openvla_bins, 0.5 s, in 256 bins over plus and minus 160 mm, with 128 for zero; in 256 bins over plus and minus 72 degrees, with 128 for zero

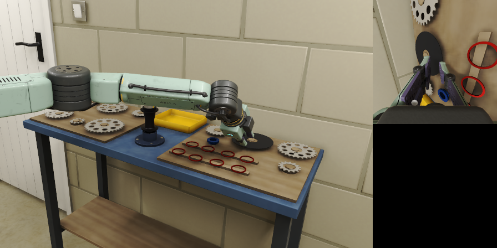R 177 41 960, 36 42 84, -37 89 -28, 18. Base. Camera 424, 3 -94 -35

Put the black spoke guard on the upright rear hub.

132 142 142 128 128 128 38 128 128 128
